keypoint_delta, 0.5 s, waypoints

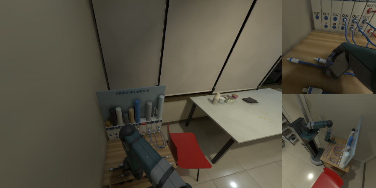R -155 978 365, -59 81 -5, 0 6 100, 0, tips 18 33 105, 20 50 107, 6 44 74. Camera 1775, 0 54 84, 100 0 0

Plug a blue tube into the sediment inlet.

R502453521485489502490493501t500508498i501493496m500500495
